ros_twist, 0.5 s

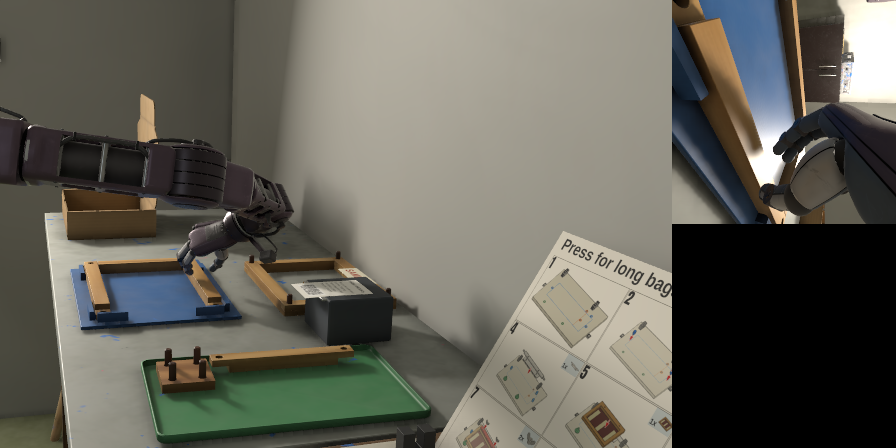R 492 -320 47, 53 40 -75, -58 82 3, 29, tips 12 18 104, 19 60 105, 6 60 105, -9 36 47, -18 35 43. Base. Camera -874 -965 474, 94 27 -22, 29 -96 5

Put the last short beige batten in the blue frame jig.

twist: {linear: {x: 0.082, y: 0.093, z: 0.065}, angular: {x: -0.03, y: 0.00, z: -0.35}}
gripper: {position: 0.030}
thumb: {thumb_x: 0.000, thumb_y: 0.000, thumb_z: 0.000}
index: {index_x: 0.000, index_y: 0.000, index_z: 0.000}
middle: {middle_x: -0.002, middle_y: 0.001, middle_z: 0.000}
ring: {ring_x: 0.000, ring_y: -0.002, ring_z: 0.010}
little: {little_x: 0.001, little_y: -0.002, little_z: 0.009}
cmd_vel: {linear: {x: 0.000, y: 0.000}, angular: {z: 0.000}}
